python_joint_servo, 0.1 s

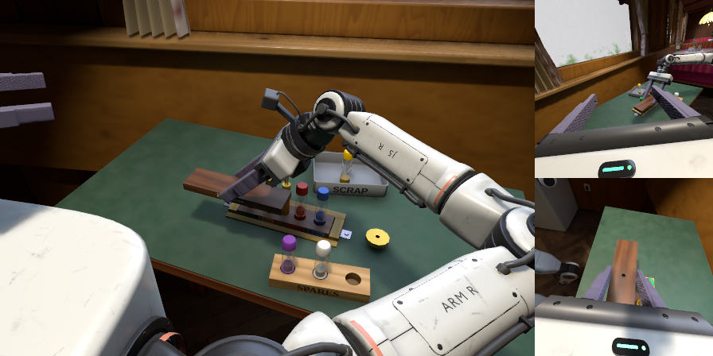R joints 88 54 -84 100 -63 60 -41, 502 -107 117, 12 68 -73, 98 -18 0, 56. L joints 22 38 23 139 -92 75 -1, 423 177 313, 65 -75 -12, -75 -66 2, 128. Torso joints 260. Base. Camera -40 -273 563, 78 15 -60, 19 -98 0
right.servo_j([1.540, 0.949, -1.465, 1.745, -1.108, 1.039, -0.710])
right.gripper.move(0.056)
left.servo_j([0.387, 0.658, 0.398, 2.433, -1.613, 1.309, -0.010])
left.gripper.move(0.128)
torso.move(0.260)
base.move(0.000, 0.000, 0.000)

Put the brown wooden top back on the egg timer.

right.servo_j([1.566, 0.958, -1.427, 1.651, -1.053, 1.135, -0.779])
right.gripper.move(0.047)
